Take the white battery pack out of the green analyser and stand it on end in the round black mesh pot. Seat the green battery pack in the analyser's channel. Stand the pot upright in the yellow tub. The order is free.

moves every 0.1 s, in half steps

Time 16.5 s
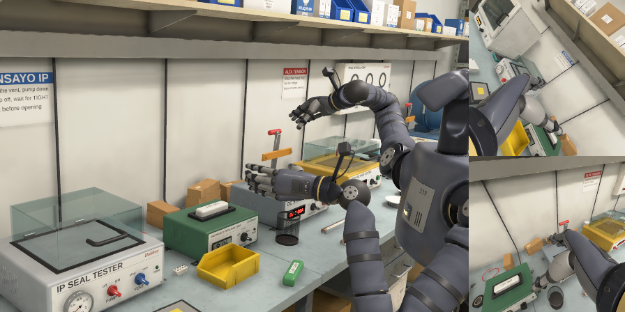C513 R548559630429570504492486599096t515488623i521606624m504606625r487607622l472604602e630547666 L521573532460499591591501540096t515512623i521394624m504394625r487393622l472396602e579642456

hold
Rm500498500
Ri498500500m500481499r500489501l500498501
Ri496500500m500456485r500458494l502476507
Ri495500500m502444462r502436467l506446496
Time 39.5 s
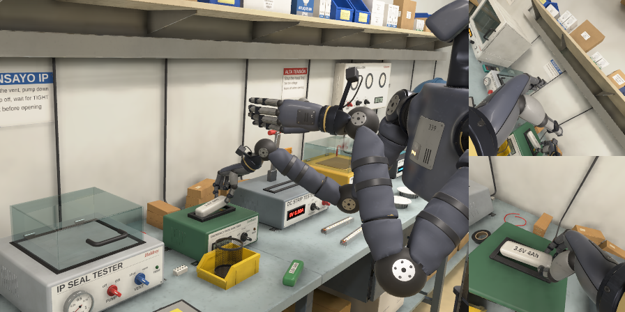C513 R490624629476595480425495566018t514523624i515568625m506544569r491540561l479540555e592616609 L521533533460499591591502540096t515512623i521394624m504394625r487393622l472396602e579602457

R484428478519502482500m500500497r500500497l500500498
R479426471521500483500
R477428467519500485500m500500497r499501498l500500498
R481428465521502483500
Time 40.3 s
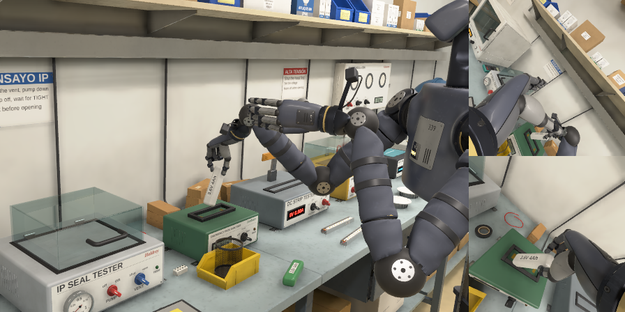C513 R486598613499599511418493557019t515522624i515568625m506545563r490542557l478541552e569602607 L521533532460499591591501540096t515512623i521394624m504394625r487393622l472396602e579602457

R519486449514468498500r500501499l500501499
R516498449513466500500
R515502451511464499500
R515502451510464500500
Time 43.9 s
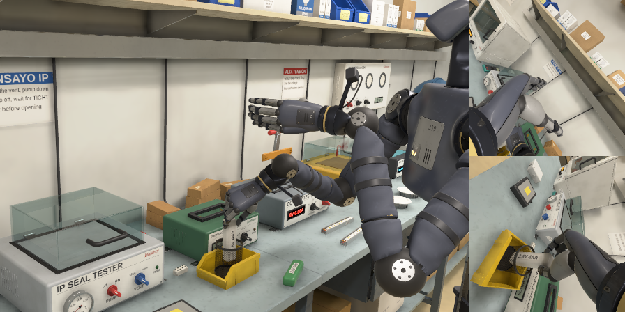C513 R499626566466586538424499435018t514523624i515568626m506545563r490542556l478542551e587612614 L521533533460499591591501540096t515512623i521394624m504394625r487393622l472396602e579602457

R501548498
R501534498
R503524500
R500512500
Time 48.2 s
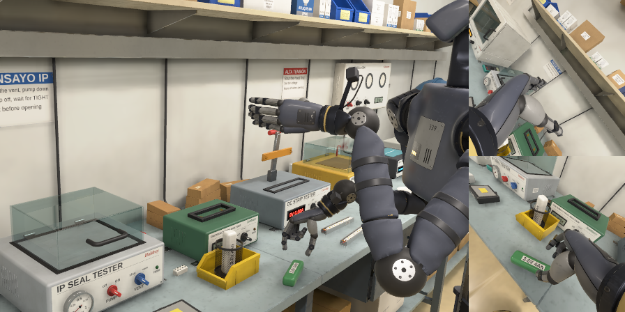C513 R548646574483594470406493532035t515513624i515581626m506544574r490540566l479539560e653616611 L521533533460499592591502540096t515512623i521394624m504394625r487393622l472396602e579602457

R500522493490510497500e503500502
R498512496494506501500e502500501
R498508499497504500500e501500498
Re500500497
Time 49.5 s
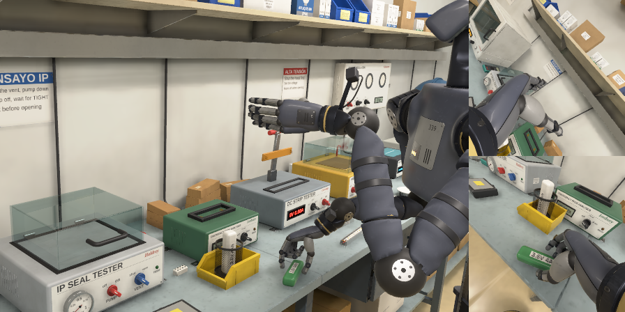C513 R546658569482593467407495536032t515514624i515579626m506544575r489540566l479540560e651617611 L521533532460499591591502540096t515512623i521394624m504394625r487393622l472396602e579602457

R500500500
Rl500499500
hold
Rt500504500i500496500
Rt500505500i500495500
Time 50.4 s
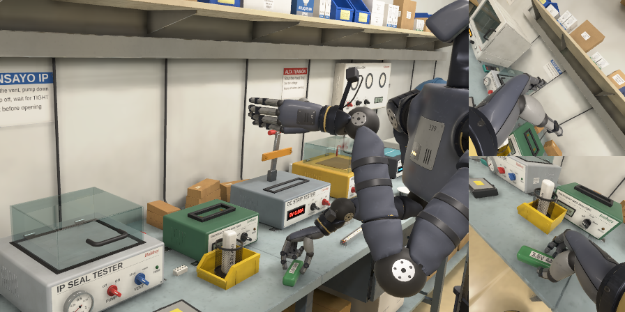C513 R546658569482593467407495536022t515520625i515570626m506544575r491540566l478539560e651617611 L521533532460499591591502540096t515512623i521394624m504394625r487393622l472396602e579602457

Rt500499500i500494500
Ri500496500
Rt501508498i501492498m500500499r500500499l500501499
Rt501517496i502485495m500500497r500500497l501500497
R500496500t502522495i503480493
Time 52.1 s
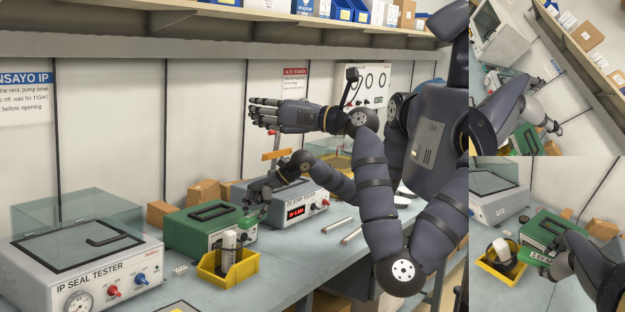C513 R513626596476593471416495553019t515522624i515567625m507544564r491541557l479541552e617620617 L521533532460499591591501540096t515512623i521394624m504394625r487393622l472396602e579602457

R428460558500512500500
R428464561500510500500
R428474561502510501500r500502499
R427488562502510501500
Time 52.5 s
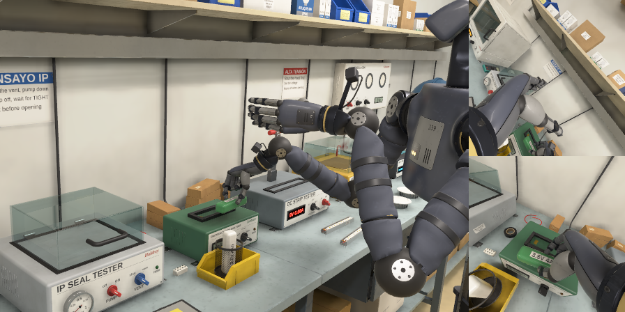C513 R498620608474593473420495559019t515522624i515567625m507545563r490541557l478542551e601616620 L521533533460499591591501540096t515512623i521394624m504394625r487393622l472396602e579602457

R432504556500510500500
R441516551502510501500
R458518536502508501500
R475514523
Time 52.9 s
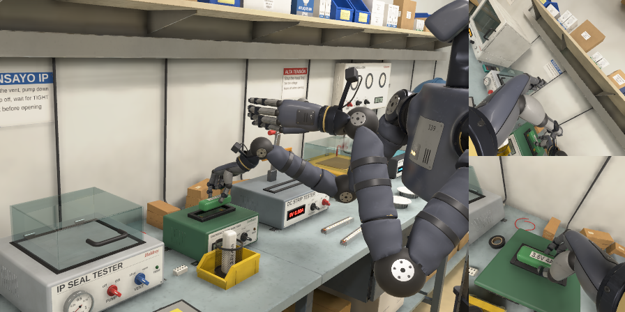C513 R484623620473593474424496565019t515522624i515567625m507545563r490543556l478542551e591612621 L521533533460499591591501540096t515512623i521394624m504394625r487393622l472396602e579602457

R489508511500502503500
R496504505
R499502502
R500498500
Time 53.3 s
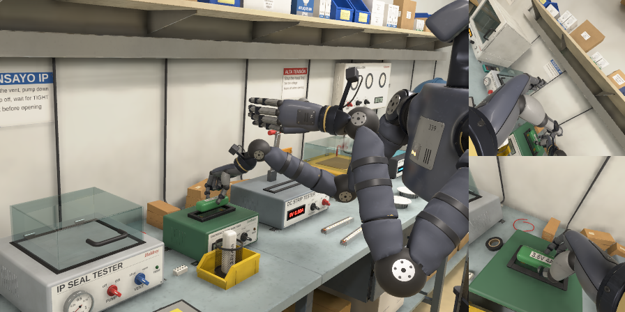C513 R483624621472593475424495565019t515522624i515567625m507545563r490543556l478542551e591611621 L521533533460499591591501540096t515512623i521394624m504394625r487393622l472396602e579602457

hold
hold
hold
hold
R501506498501502496500
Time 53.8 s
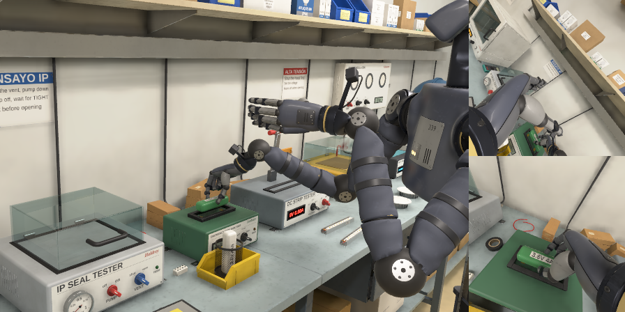C513 R483624621472593475424495565019t515522624i515567625m507545563r490543556l478542551e591611621 L521533533460499591591501540096t515512623i521394624m504394625r487393622l472396602e579602457

R500514497502502491500
R498520499503500492500
R500518500
R501514498500500500500
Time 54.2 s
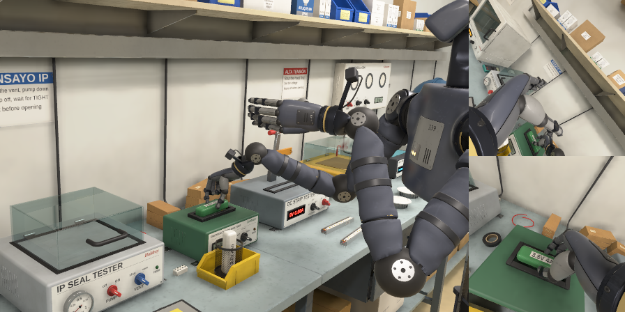C513 R483628621476594476425497566019t515522624i515567625m507545563r490543556l478542551e590611620 L521533533460499591591501540096t515512623i521394624m504394625r487393622l472396602e579602457

R503508500
hold
hold
hold
R500502500t501516497i502485496
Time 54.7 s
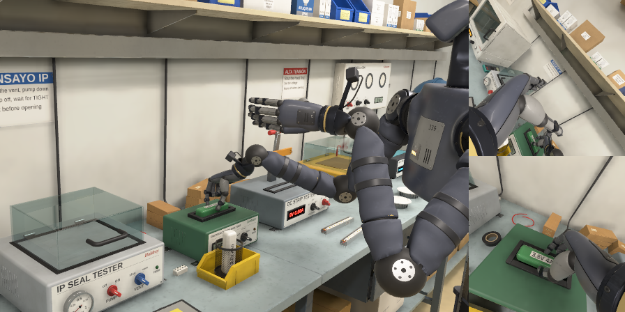C513 R483630621475594476425497566019t515522624i515567625m507545563r490543556l478542551e590612620 L521533532460499591591502540096t515512623i521394624m504394625r487393622l472396602e579602457

Rt501505499i501495499
Rt500499500i500501500
Rt500498500i500502500
Rt500497500i500503500
Rt500496500i500504500
Rt500493500i500510500m500499505r500500503l501498502
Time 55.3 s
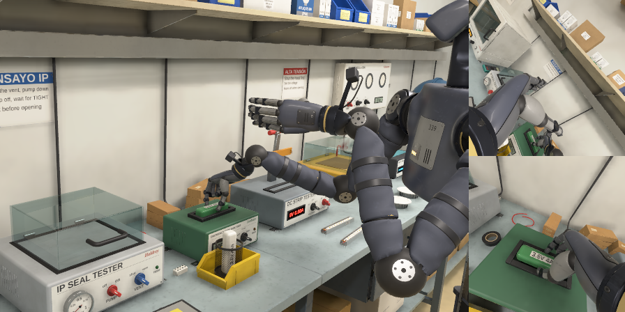C513 R483630621476594476425497566025t515518624i515571626m507545563r490543556l478542551e590612620 L521533533460499591591501540096t515512623i521394624m504394625r487393622l472396602e579602457

Rt500496500i500508500m500498507r500499504l501498506
Rt500499500m500498508r500498507l500499504
Rm500500506l500499503
R500496500t500499500i500502500m500501504r500500503l500500502
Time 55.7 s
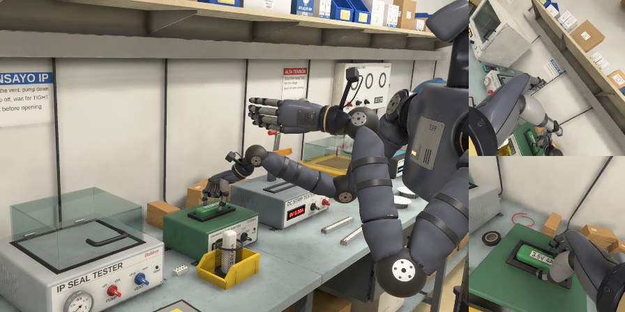C513 R483630621476594476425497566031t515515624i515579626m507543571r490541563l478540556e590612620 L521533532460499591591502540096t515512623i521394624m504394625r487393622l472396602e579602457

R500480500r500500502
R503460500t500497500i500503500r500500502l500500502
R521442496503500502500t500490500i500510500m500500501l500500502
R543434490508500506500
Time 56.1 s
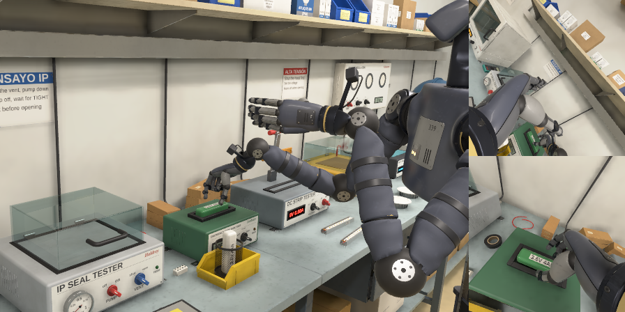C513 R484623620475594477425496566037t515511625i515583626m507544574r490541565l478539558e590611621 L521533533460499591591501540096t515512623i521394624m504394625r487393622l472396602e579602457

R567446486514502508500r500499501
R583462480515502509500l501500501e563518516
R591470477517500511500
R591472479517500511500
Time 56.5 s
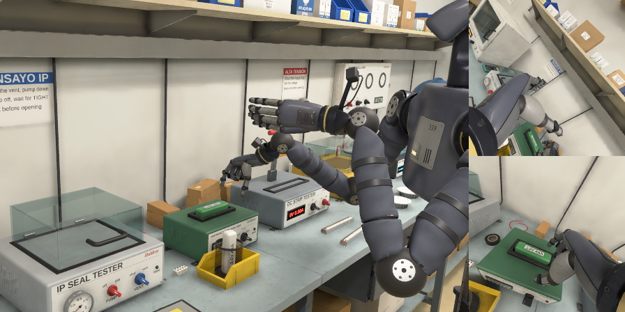C513 R501613617467594488426482565048t515504624i515589626m507544574r490540566l479539559e602614624 L521533532460499592592502540096t515512623i521394624m504394625r487393622l472396602e579602457

R585474482515500509500
R572476482514500508500
R553484487509500504500
R534492491506500502500
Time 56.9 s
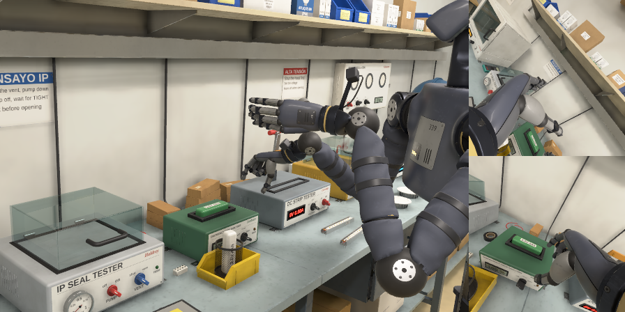C513 R516608614461592497428472563048t515504624i515589626m507544574r490540566l479539560e615617625 L521533532460499592592502540096t515512623i521394624m504394625r487393622l472396602e579602457

R519496495503500502500
R510498497502500501500
R504498501
hold
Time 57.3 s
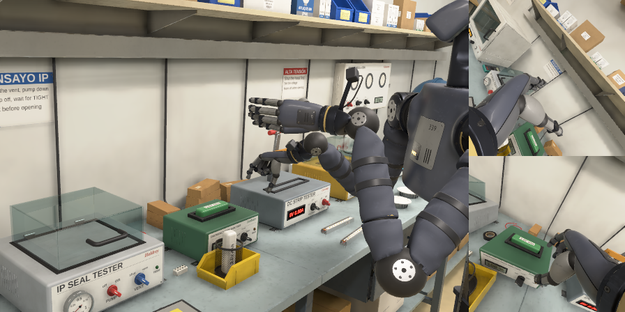C513 R519607613460592499428469562048t515504624i515589626m507544574r490540566l479539560e617617625 L521533532460499591591502540096t515512623i521394624m504394625r487393622l472396602e579602457

hold
hold
hold
hold
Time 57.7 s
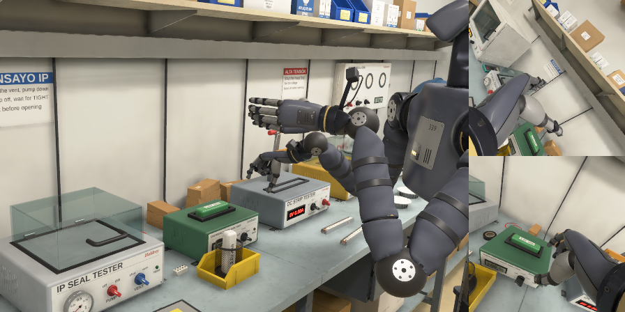C513 R520607613460592499428469562048t515504624i515589626m507544574r490540566l479539560e617617625 L521533532460499591591502540096t515512623i521394624m504394625r487393622l472396602e579602457

hold
hold
hold
hold
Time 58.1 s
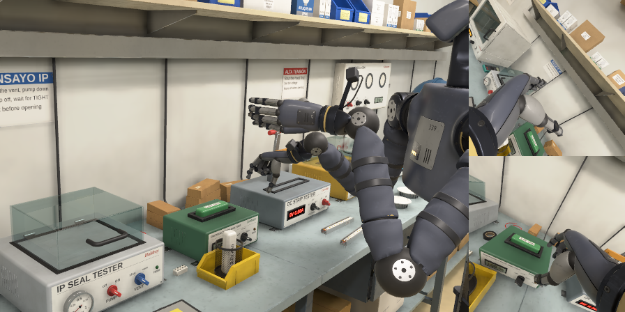C513 R520607613460592499428469562048t515504624i515589626m507544574r490540566l479539560e617617625 L521533532460499591591502540096t515512623i521394624m504394625r487393622l472396602e579602457

done
